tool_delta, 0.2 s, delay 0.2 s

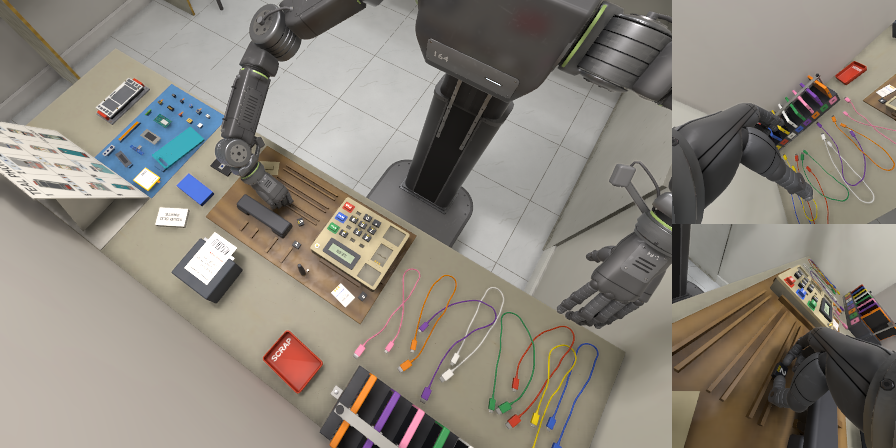R -183 898 421, 0 100 0, 83 0 -56, 9, tips 14 23 90, 15 53 91, 6 36 60, -8 34 54, -18 33 49. L 346 530 106, 0 100 0, 58 0 81, 81, tips 13 10 103, 18 -89 104, 3 -90 105, -11 -90 102, -24 -88 86. Base. Camera 1738, -3 93 36, 100 3 0

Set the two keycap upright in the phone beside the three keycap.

R500516467500500500491t501504499i500496498m500500496r500500497l501500497 L500500500 B500500500
